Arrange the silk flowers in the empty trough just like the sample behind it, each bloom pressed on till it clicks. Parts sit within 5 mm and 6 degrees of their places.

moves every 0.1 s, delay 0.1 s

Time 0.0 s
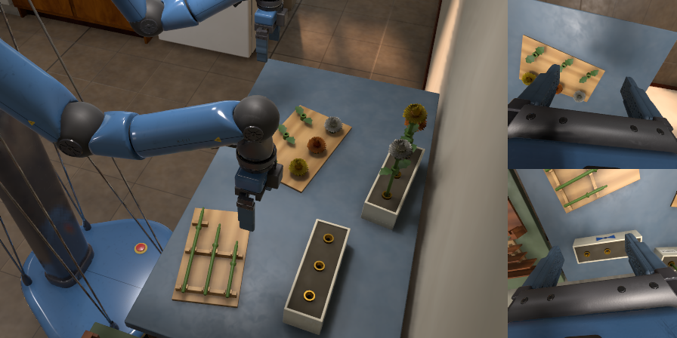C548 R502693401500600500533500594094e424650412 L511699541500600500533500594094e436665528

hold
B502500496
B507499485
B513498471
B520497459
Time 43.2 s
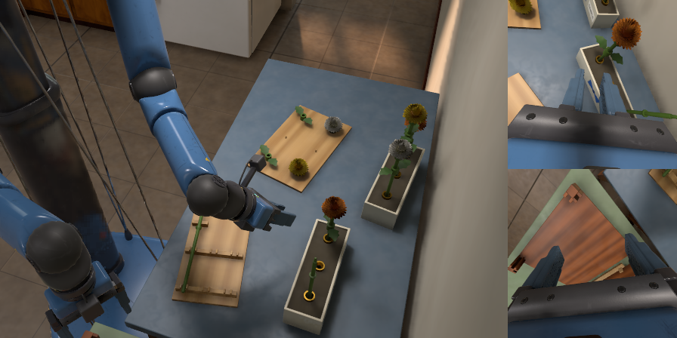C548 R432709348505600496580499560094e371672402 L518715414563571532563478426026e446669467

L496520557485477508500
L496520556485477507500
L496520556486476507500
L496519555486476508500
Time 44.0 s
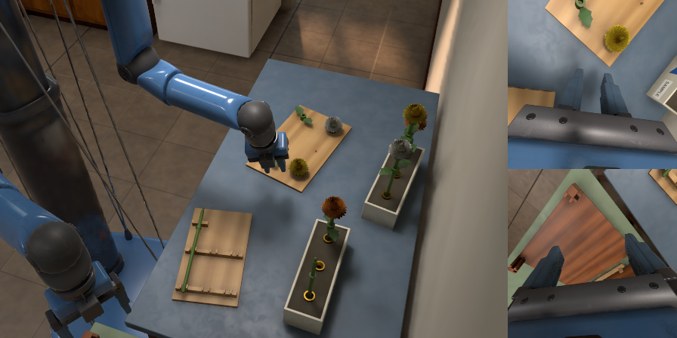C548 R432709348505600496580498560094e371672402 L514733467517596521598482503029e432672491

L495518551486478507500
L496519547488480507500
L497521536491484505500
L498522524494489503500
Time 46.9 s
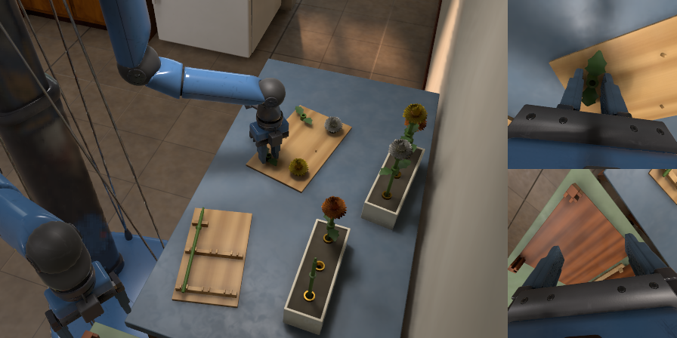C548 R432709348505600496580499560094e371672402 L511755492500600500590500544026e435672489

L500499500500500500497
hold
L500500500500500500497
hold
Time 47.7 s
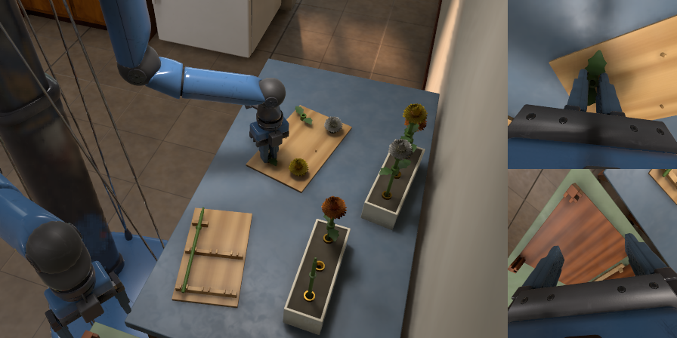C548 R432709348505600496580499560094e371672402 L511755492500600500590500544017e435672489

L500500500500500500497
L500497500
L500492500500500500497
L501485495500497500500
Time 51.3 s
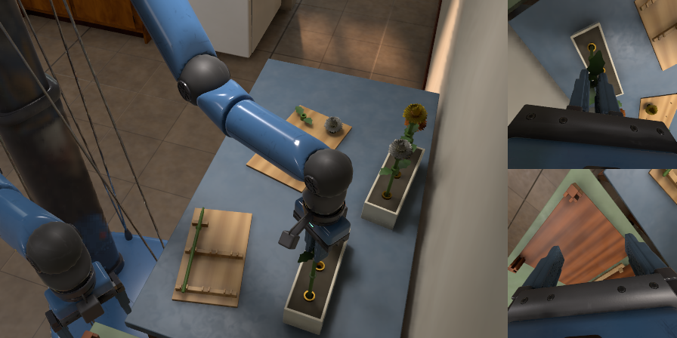C548 R432709348505600496580499560094e371672402 L530701380501600501443500582014e477645440

L499512501
L500516500
L500519500
L500521500
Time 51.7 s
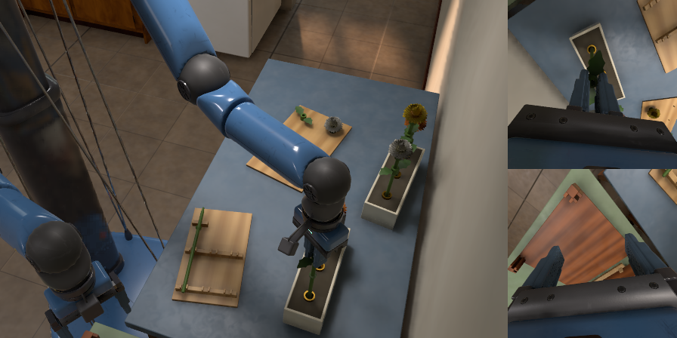C548 R432709348505600496580499560094e371672402 L530707380502600501443500582014e478645440

L500523500
L500520500
L499516501
L499509501
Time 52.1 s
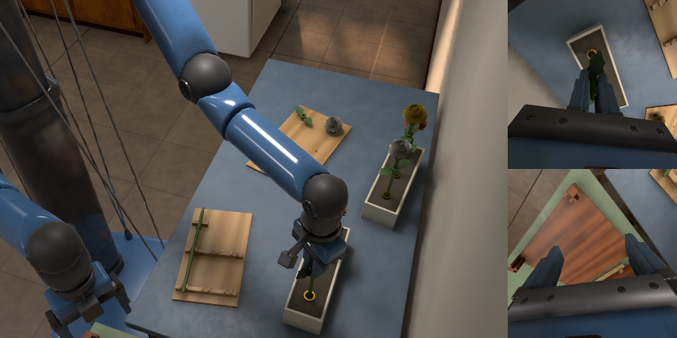C548 R432709348505600496580499560094e371672402 L530717379501600501443500582015e478644439

L500502500
hold
L500500500500500500507
L500500500500500500516
hold
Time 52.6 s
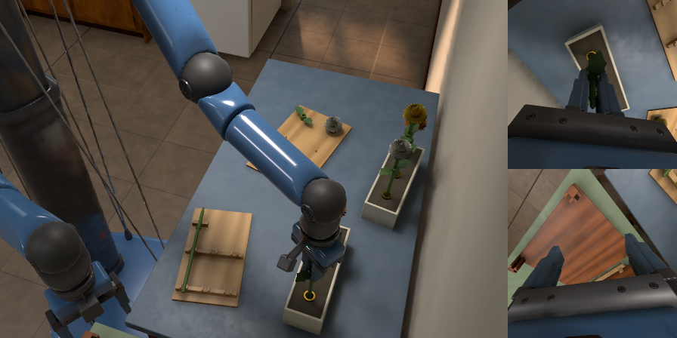C548 R432709348505600496580499560094e371672402 L530719380502600501443500582017e479644439

hold
hold
L500498500
L500489500
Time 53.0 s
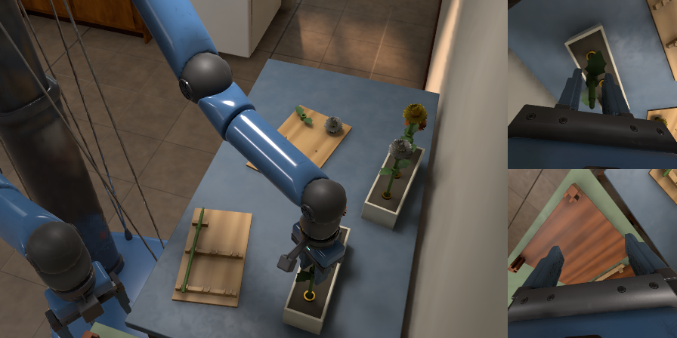C548 R432709348505600496580499560094e371672402 L530719380501600501443500582032e479644439

L501481501
L505484504
L510491508
L518492516
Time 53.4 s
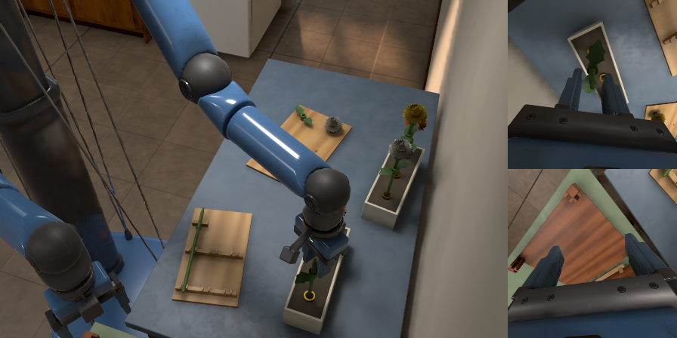C548 R432709348505600496580499560094e371672402 L532713381502600501443500582032e478645440

L524489524501499499500
L525484534503498498500
L523481543506498496500
L519482551507498494500
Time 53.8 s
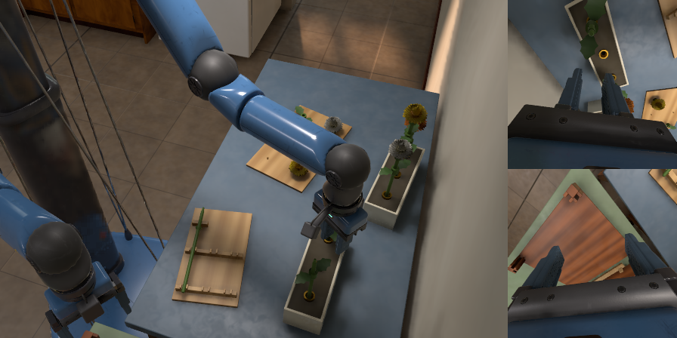C548 R432709348505600496580499560094e371672402 L543706395505600505441499581032e481647447

L515487556508497494500
L512495559509497494500
L511503560509498493540
L509511560508499493540
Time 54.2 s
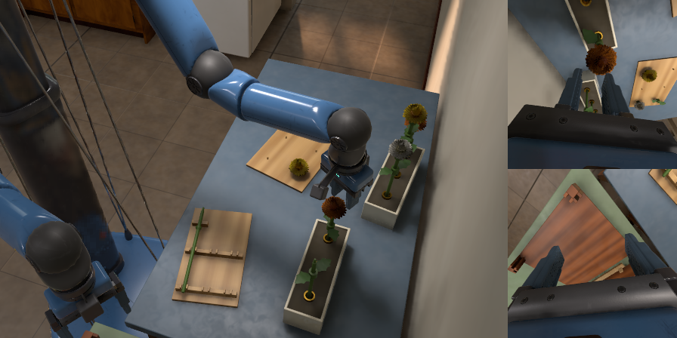C548 R432709348505600496580498560094e371672402 L548703417513598516438495578032e479654455

L507516559507499494540
L505519559507499494535
L504520558506500494500
L503520557505500494500
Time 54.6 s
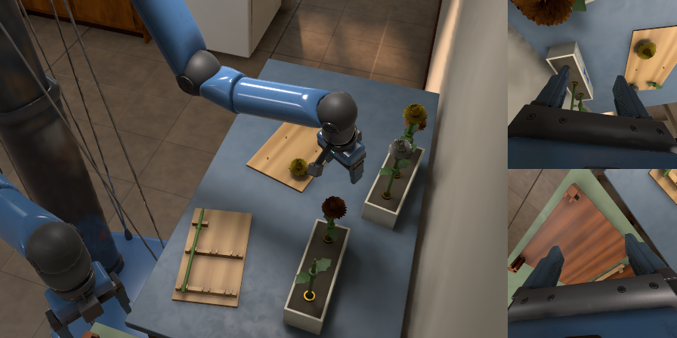C548 R432709348505600496580499560094e371672402 L552710444522594526436494577072e471662467

L502520557505500494500
L502520557505500493500
L502519558504500493500
L501518558503500494500
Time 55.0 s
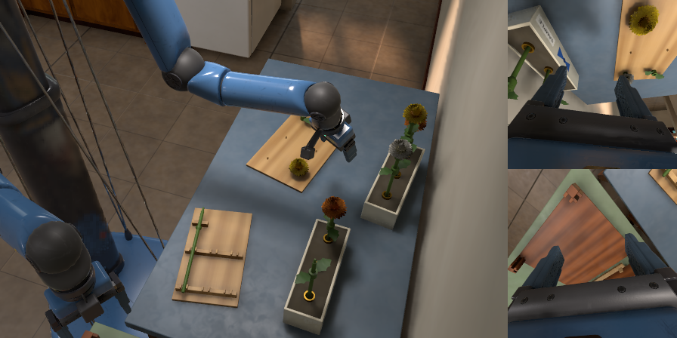C548 R432709348505600496580498560094e371672402 L553720472531589532436495576074e459669480

L501517557503500494500
L501518557503500494500
L501519557502500494500
L502520555502500494500
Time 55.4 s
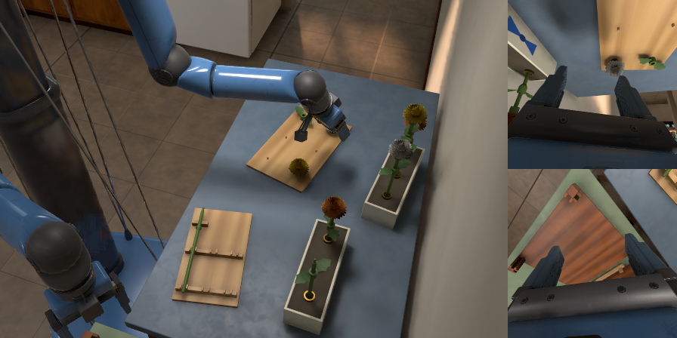C548 R432709348505600496580498560094e371672402 L554727494538586535435497576074e453670486

L502520550502500495500
L503522539501500497500
L504523528501500498500
L504518515
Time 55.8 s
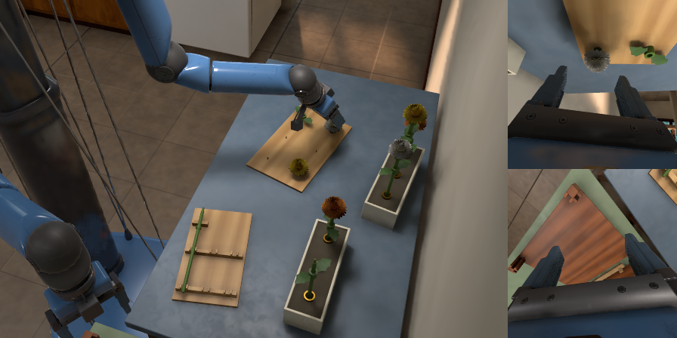C548 R432709348505600496580498560094e371672402 L555736514543582537435500576074e451671489

L503512505500500499500
L502506501
hold
hold
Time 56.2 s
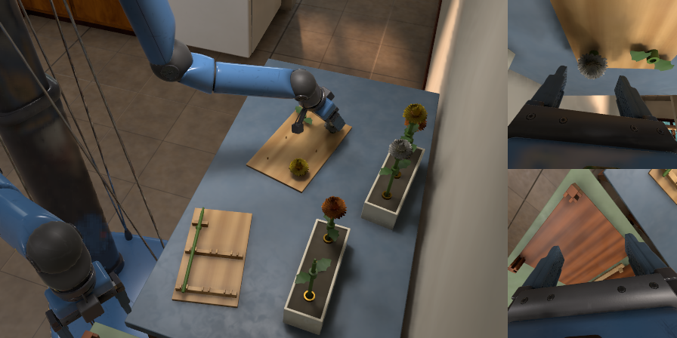C548 R432709348505600496580499560094e371672402 L556741517544582537436500576074e453670490

hold
L503506502
L506512505
L508517507
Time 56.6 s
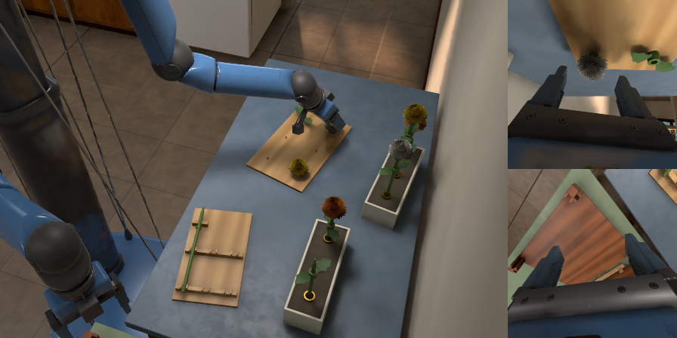C548 R432709348505600496580499560094e371672402 L556743518544582537435500576074e454670490

L509519507
L507517507
L505512505
L503506502
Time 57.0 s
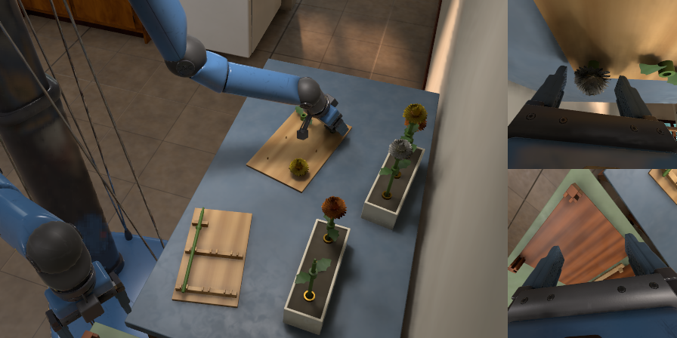C548 R432709348505600496580499560094e371672402 L560751521544582537435500576074e462668492

hold
L500499500
hold
L500500500500500500474
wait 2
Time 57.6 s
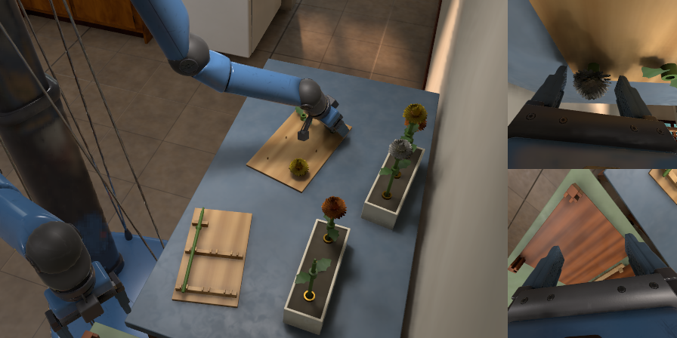C548 R432709348505600496580499560094e371672402 L560752521544582537435500576074e464668492

hold
hold
hold
hold
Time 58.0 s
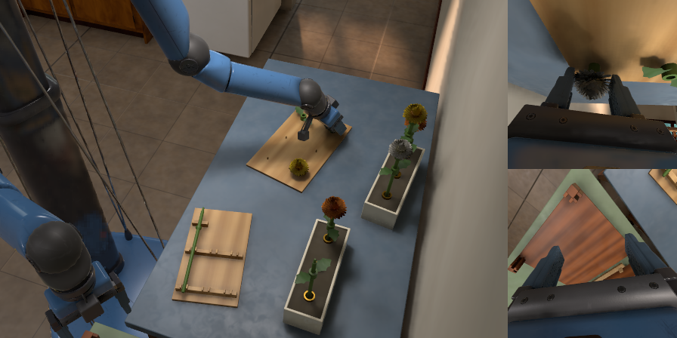C548 R432709348505600496580499560094e371672402 L561752521544582537435500576052e464668492

hold
L500499500500500500495
L500494500
L499489498500501500500
L497483491500504500500
L496478481500507500500
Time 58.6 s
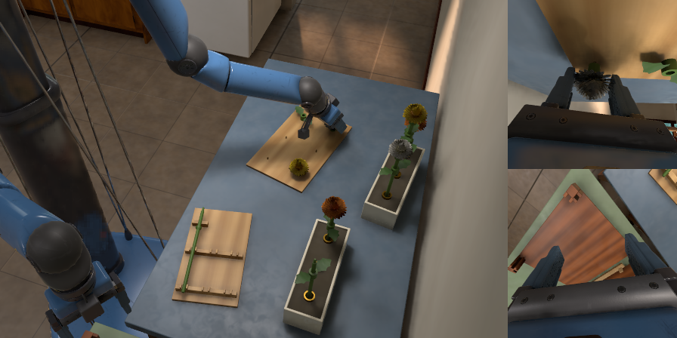C548 R432709348505600496580499560094e371672402 L560749521544582537436500577052e462668492

L493475467500512500500
L490475455500517500500
L489476449500519500500
L488476446500520500500
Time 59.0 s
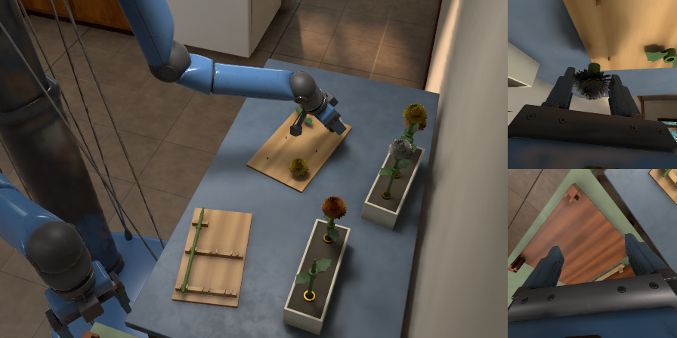C548 R432709348505600496580499560094e371672402 L557738504551582527454500589052e448671489

L487477445500521500500
L487477444500521501500
L487476445500521501500
L486475445499522500500
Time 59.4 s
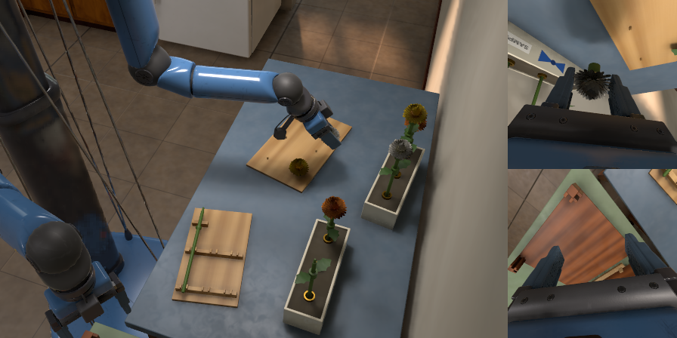C548 R432709348505600496580499560094e371672402 L552728483556582513479499598052e440672488

L485474445499521500500
L485473446500521500500
L485474446500521500500
L485474446499521501500
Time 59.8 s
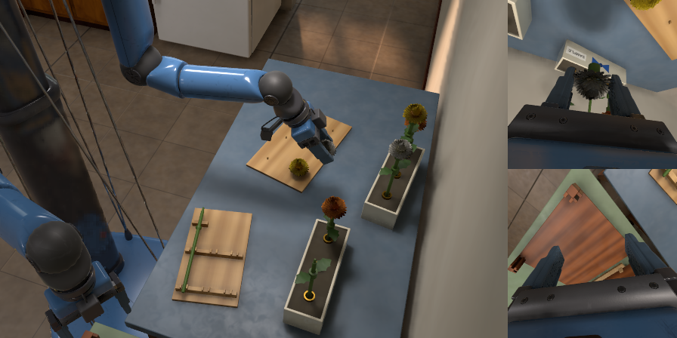C548 R432709348505600496580499560094e371672402 L545717459557582495511499599052e436672489

L485474445499521501500
L486475444499522500500
L488477443499522500500
L489479443500521500500
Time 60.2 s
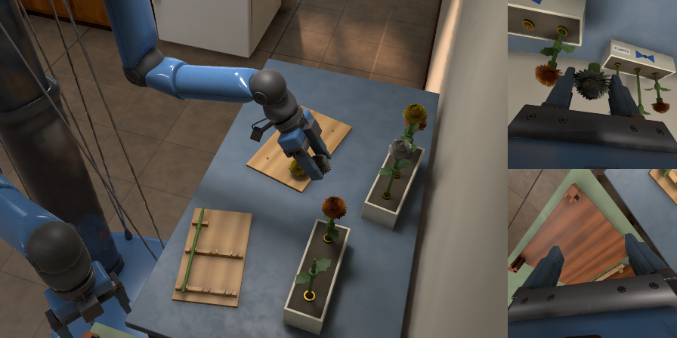C548 R432709348505600495580499560094e371672402 L538706435552582477542500591052e439672487

L490482441500521500500
L491485440499521500500
L493488439499521500500
L495491440499521500500
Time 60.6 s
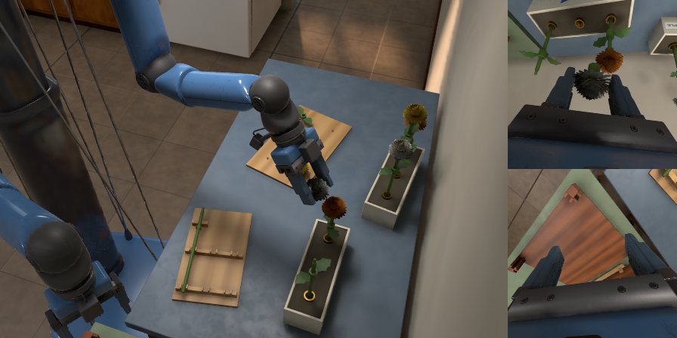C548 R432709348505600495580499560094e371672402 L533697406541582460571500570052e451670477

L496494443499520500500
L497496447500518500500
L498498460500514500500
L499499474499509500500
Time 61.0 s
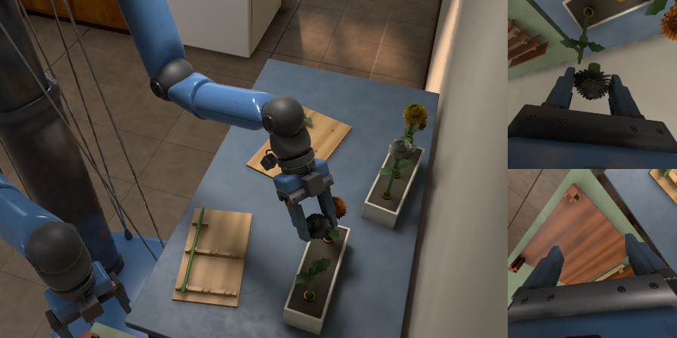C548 R432709348505600495580499560094e371672402 L531695382528582450588499547052e460666465

L499499489499504500500
L499499498
hold
hold
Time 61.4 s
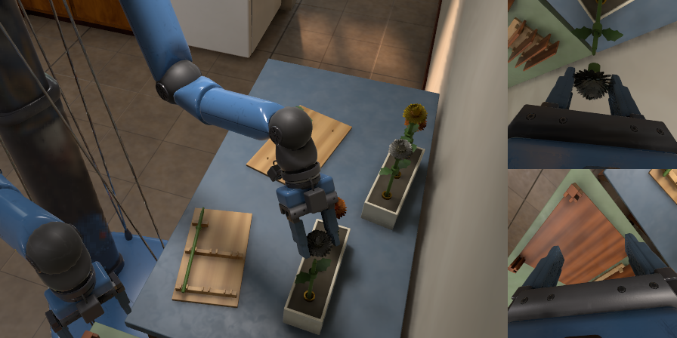C548 R432709348505600496580499560094e371672402 L531695378525582448591500542052e461665463

L499504499
L498508498499500500500
L499510498
L500510500
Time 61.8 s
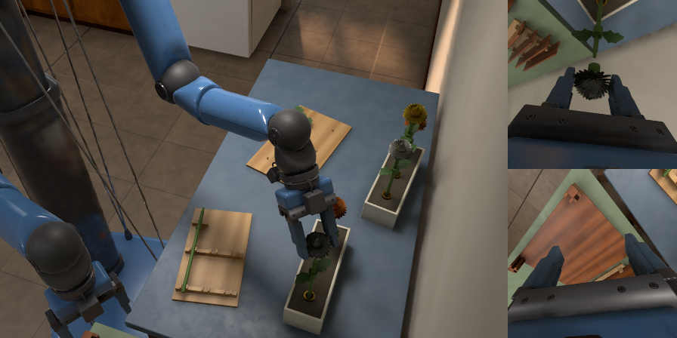C548 R432709348505600496580499560094e371672402 L530697377525581447591500542052e461665464

L500510501
L500510501
L500510501
L501510501
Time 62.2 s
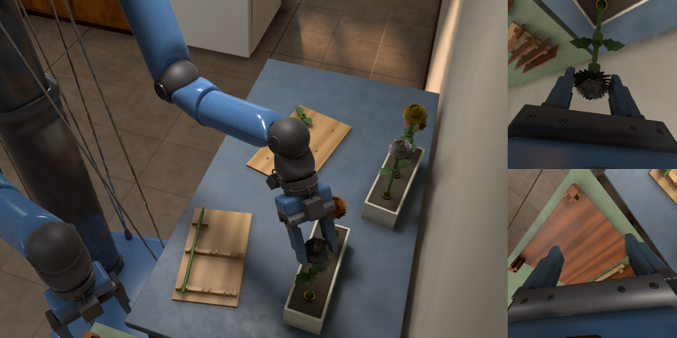C548 R432709348505600496580499560094e371672402 L531702377525581447591500542052e460665465

L501510501
L500511501
L499513501501500500500
L499514501
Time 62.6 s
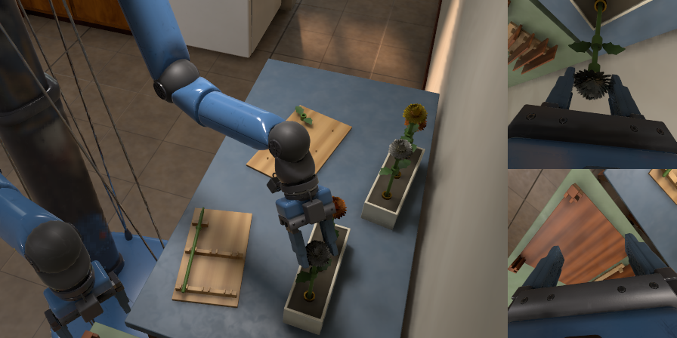C548 R431709349505600495580498560094e371672402 L531703377525580446591500543052e460665465

L500514501
hold
hold
hold
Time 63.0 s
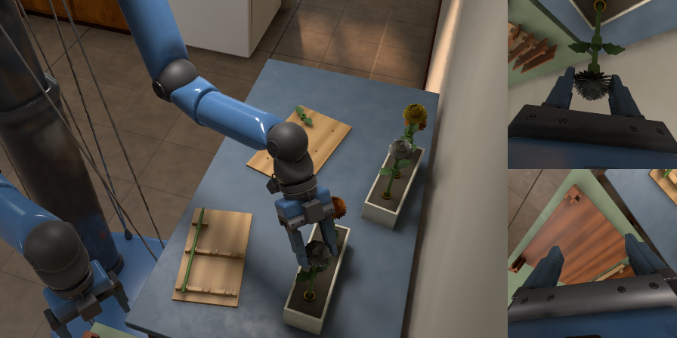C548 R431709349505600495580498560094e371672402 L531703377526580445590499543052e460666465

L498507500
L498502499
L499501498
L500501499501500502520
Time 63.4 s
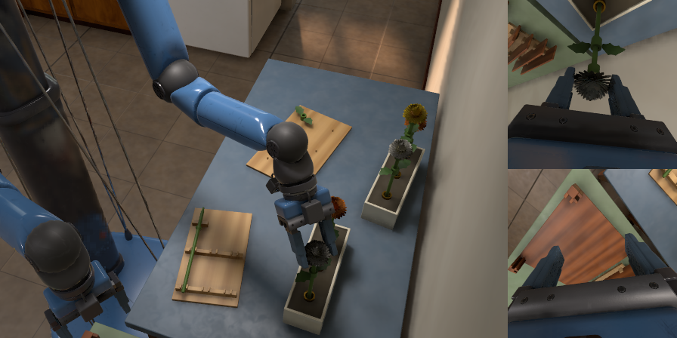C548 R432709349505600495580499560094e371672402 L531703377526580446590499543052e460666465

L499501500
hold
hold
hold
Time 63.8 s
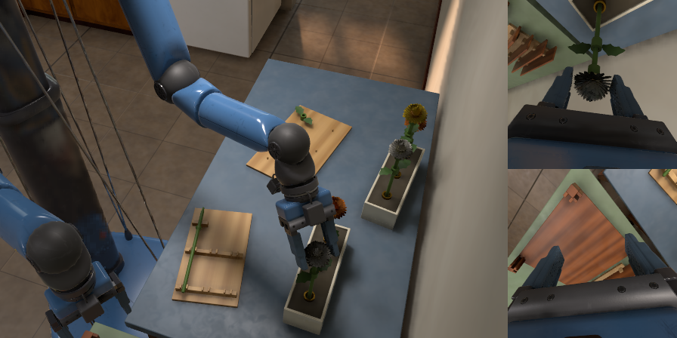C548 R432709348505600496580499560094e371672402 L531704377525581447590500543064e460665464

hold
L500499500
L499495503
L497490506
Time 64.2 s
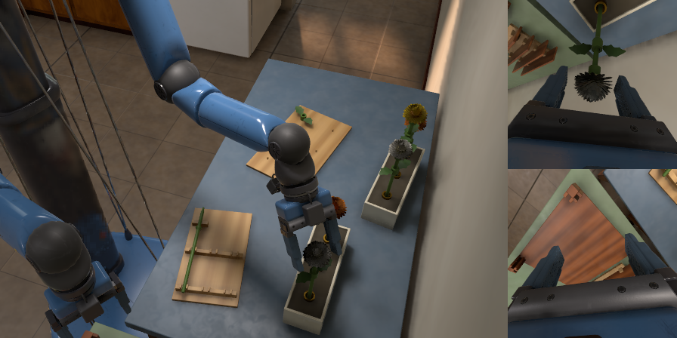C548 R432709348505600496580499560094e371672402 L531703377525581447590500543072e460665465

L493486512500501500500
L488484518501502500500
L481493526502504500500
L474505532503506500460
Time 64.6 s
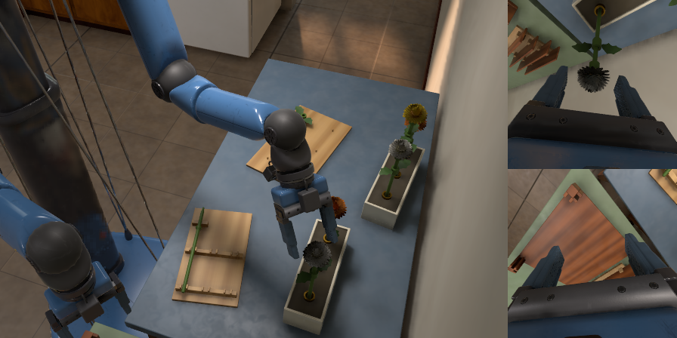C548 R432709348505600496580499560094e371672402 L527697384524582447591500541072e456668470

L468517536504508501460
L464525538505510501460
L462529537505511501500
L461530536505511501460
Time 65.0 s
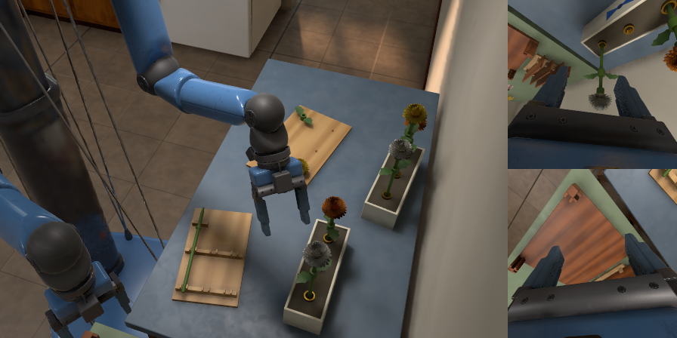C548 R432709348505600496580499560094e371672402 L515704398518585450595498530068e446671480

L461531535505510501472
L461531535505510501500
L461530535506511501500
L461530536506511501500
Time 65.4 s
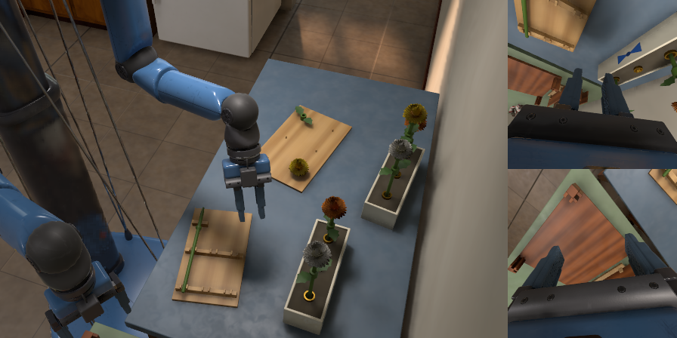C548 R432709348505600496580499560094e371672402 L497718413509588454599498514032e432672492

L461530536505510501500
L462530536505510501500
L463530534505510501500
L466530532505509501500
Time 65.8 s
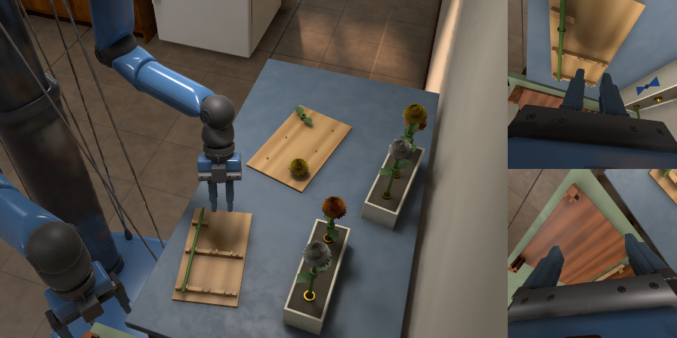C548 R432709348505600496580499560094e371672402 L480731429501592461600498498026e418669503

L474529524503507501500
L483527515502505501500
L491521508
L498513503
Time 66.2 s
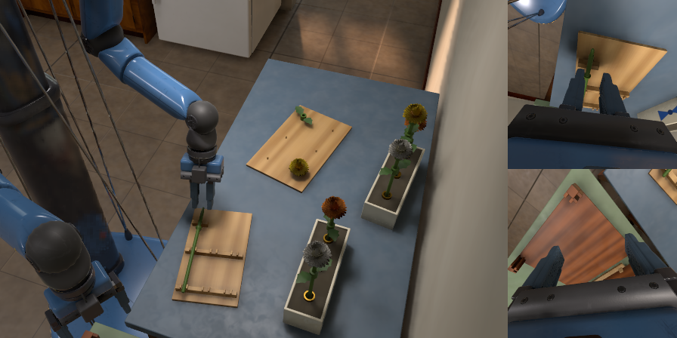C548 R432709348505600496580499560094e371672402 L469744440495594465599500487026e411667508

L501506500
hold
hold
hold
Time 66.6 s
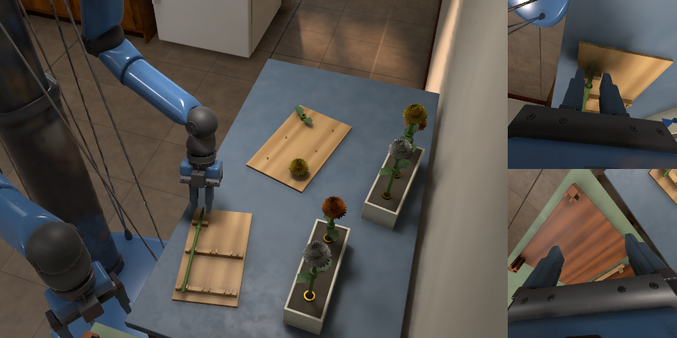C548 R432709348505600496580499560094e371672402 L468747441495594466599500487026e412667508

L499506499
L499513498
L499515499
L500514500
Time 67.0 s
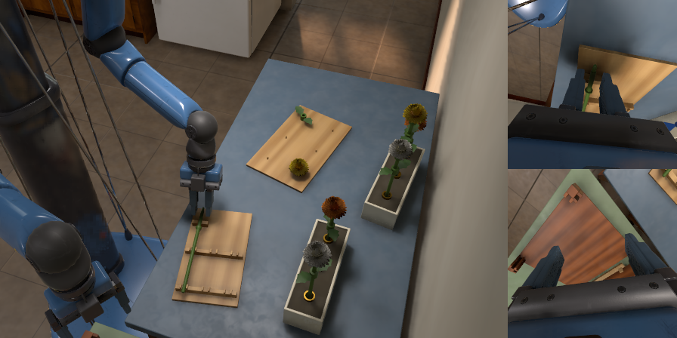C548 R432709348505600496580499560094e371672402 L468751440495594466599500487026e413667508

L500509500
hold
hold
hold
L500499500500499500474
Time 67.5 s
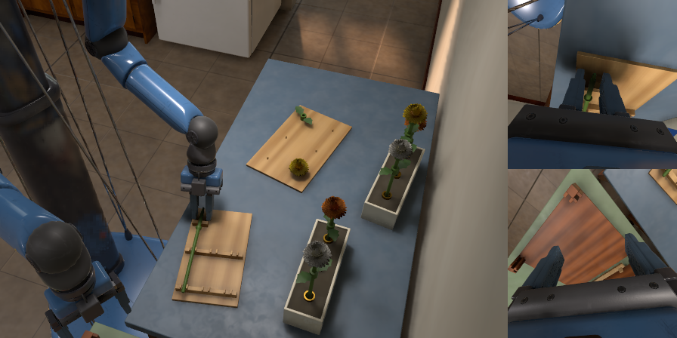C548 R432709348505600496580499560094e371672402 L468754440495594466599500487026e414668507

hold
L500500500
hold
hold
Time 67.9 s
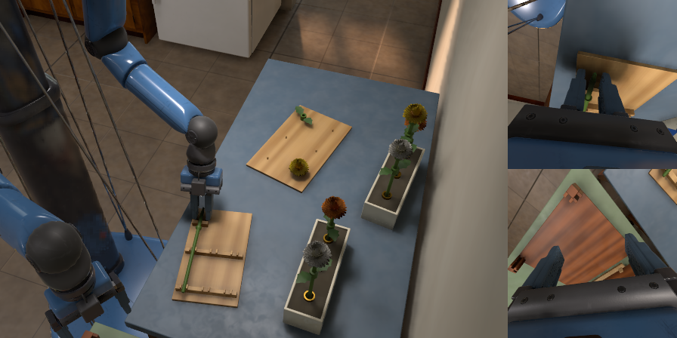C548 R432709348505600496580499560094e371672402 L468754440495594466599500488009e414668507

hold
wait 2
L500497500
L500492500
L501485500501501499500
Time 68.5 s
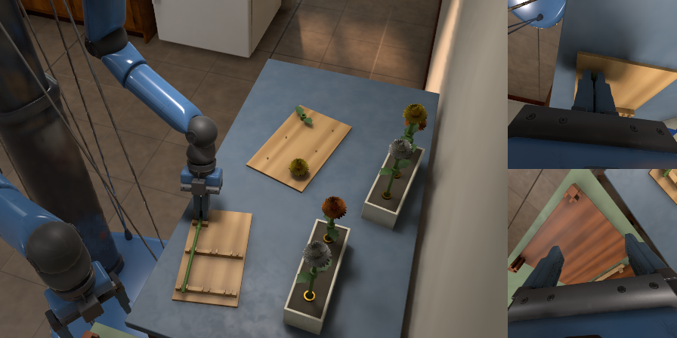C548 R432709348505600496580499560094e371672402 L468754440495594466599500487007e414668507

L502477499501502498500
L507471496503504496500
L515468492506509492500
L524467487510514487500
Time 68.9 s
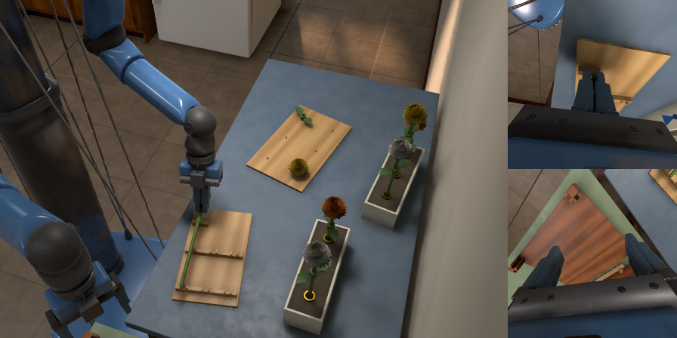C548 R432709348505600496580499560094e371672402 L469744440498595468599497484007e413667509

L531467483512516484500
L535467481513518482500
L536468481514519481500
L536468480514518480500
